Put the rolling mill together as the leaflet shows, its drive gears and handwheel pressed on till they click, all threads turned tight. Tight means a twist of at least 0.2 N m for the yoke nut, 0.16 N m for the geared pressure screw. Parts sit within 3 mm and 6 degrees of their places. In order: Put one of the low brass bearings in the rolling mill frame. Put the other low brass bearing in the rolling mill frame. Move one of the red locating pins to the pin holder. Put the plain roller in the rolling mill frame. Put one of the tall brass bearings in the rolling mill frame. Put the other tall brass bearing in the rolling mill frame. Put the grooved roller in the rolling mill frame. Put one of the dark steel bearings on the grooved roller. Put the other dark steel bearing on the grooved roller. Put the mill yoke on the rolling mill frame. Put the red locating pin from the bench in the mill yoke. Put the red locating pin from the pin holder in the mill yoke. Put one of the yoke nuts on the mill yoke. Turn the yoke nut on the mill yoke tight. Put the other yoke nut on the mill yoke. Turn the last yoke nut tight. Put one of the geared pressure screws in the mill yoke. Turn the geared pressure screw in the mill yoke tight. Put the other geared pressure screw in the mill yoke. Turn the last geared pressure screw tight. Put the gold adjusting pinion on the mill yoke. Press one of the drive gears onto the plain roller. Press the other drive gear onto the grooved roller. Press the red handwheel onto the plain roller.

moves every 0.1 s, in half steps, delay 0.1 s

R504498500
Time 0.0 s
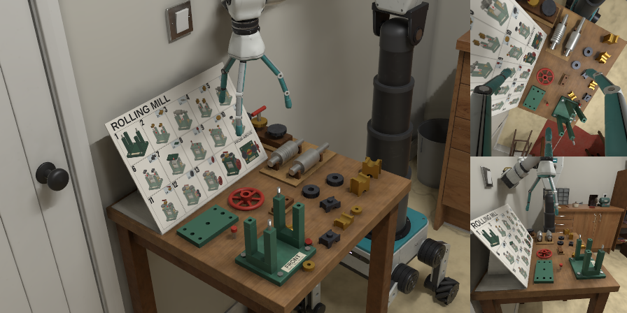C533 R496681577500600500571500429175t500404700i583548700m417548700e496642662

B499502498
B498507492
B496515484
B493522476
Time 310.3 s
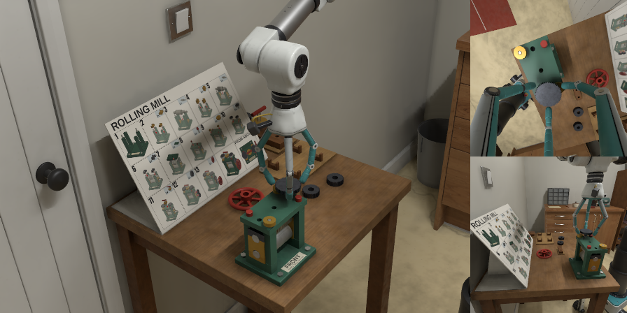C533 R516702529500600500480500598064t500462700i533519699m467519699e559602601

R500498496500416502500
R500498496500452500500
hold
R502498498
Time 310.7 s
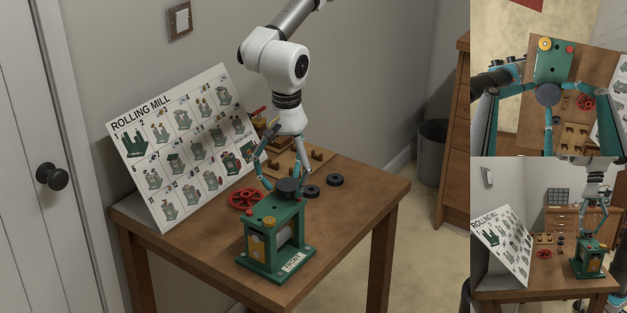C533 R516701528500600500447500585064t500462700i533519699m467519699e559601601

hold
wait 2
R502498498t500503500i498498500m502498500
R502498498500502500500t500509500i493496500m507496500
R504498500500506500500t500502500i498499500m502499500
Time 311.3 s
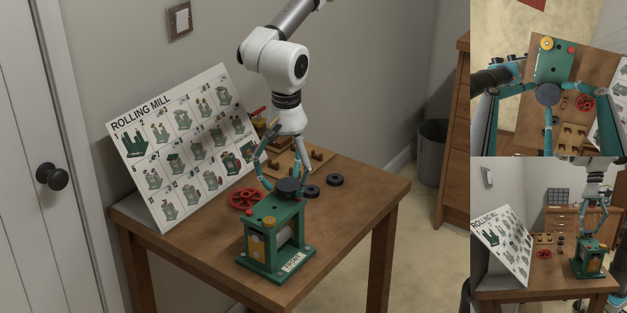C533 R516701529500600500445500584061t500464700i532518699m468518700e559601601

R504498500500508500500t500506498i492495498m508495498
R504498500500516502500t500511497i486492496m514492496
R502498498500526500500t500519496i478487494m522487494
R502498496500552500500i478488494m519489495
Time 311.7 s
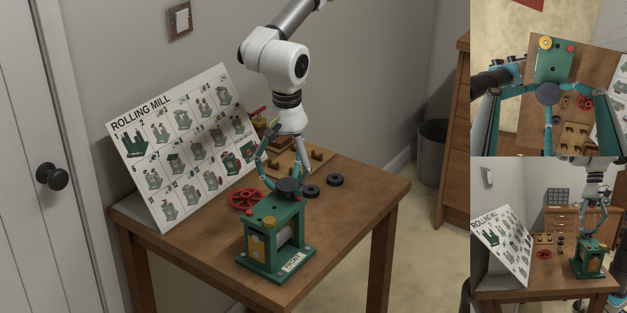C533 R516702529500600500448500586051t500468699i529516699m474515699e559601601

R502498496500576500500t500517496
R502498496502596500500i477488494
R502498496502606500500
R500498496500608500500e500496500
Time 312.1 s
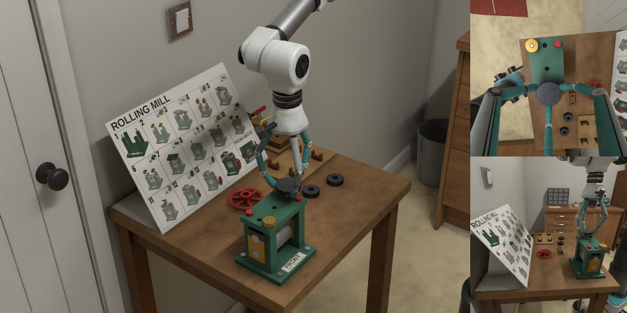C533 R516702529500600500480500598050t500469699i528516699m475515699e559602601

R500498496500610500500
R500498496500610500500
R502498496500610500500
R500498496500608500500
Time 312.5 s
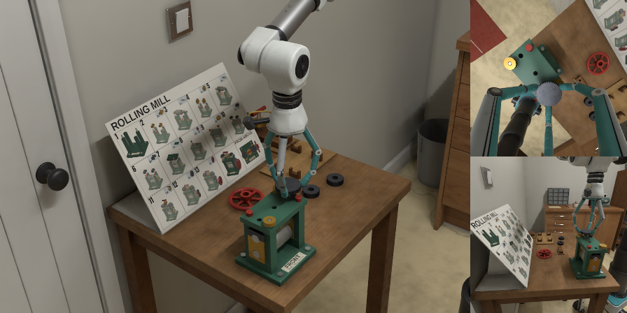C533 R516702528500600500545500590050t500469699i527516699m474515699e559601601

R500498498500606500500
R500498498502598500500
R500498496502590500500
R500498496502580500500i477491494m518486494
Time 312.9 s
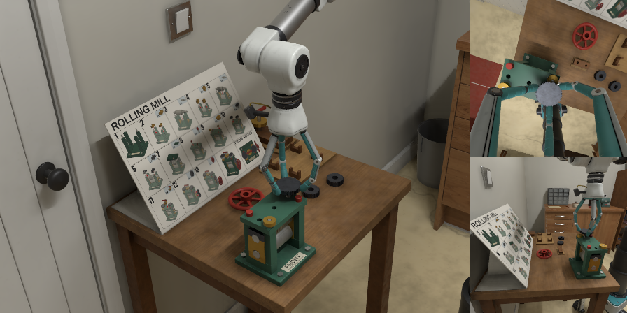C533 R516702528500600500585500553049t500469699i529514699m475517699e559602601

R500498496500572500500i476493494m517484494
R500498498500556502500t500515497i475495494m516482494
R502498498500542502500m515481494
R502498496500498500500i474496494m515480494
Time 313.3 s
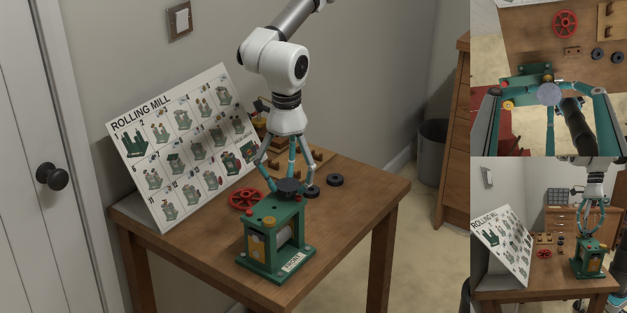C533 R516702528500600500598500519049t500469699i529513699m476519699e559602601

hold
Rm514479494
R500498496
Ri478491494
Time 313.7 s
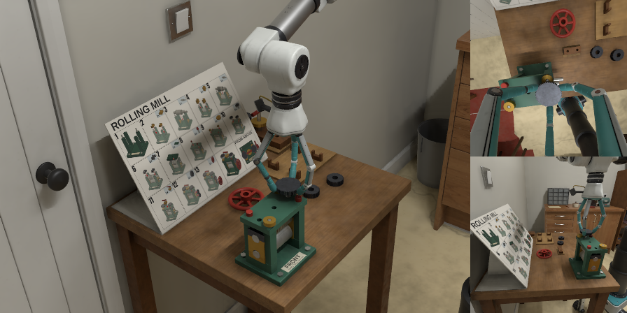C533 R516702528500600500597500523049t500469699i526516699m475517699e559603601

Rt500513497i482492495m515486495
Rt500506499i492497498m506493498
Rt500499500i501500500m499500500
Ri501501500m499500500
Rt500498500i501501500m499500500
Rt500498500i501501500m498501500
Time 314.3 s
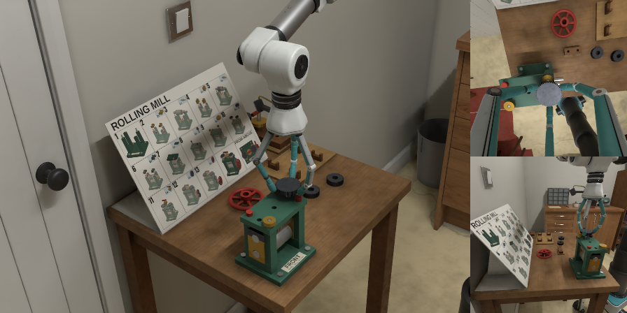C533 R516702528500600500597500523054t500467699i529518699m473518699e559603601

Rt500495500i503502500m496502500
Ri504502500m495501500
Ri503501500
Rm497500500
hold
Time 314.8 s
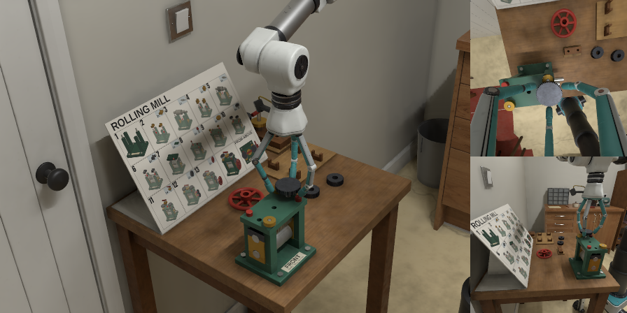C533 R516702528500600500597500523064t500461700i533520699m467520699e559603601

Rt500499501
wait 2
R502474498
R502454506500498500500
R495446544502496502500
R490458590504492502500
